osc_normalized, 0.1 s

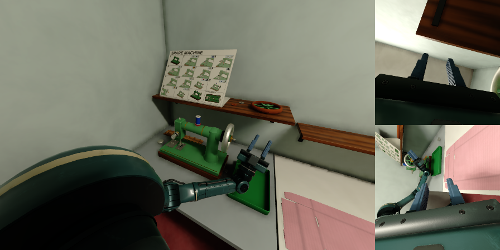R 502 -362 1031, 26 90 -35, 40 -44 -80, 39. L 610 190 1044, 64 0 77, -23 95 19, 40. Base. Head 50 29. Camera 88 69 1356, 57 67 -48, 76 -65 0

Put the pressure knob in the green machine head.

[0.000, 0.000, 0.000, 0.000, 0.000, 0.000, 0.29, 0.022, -0.011, -0.020, 0.099, 0.023, 0.038, 0.28, 0.000, 0.000, 0.000, 0.000, 0.000]
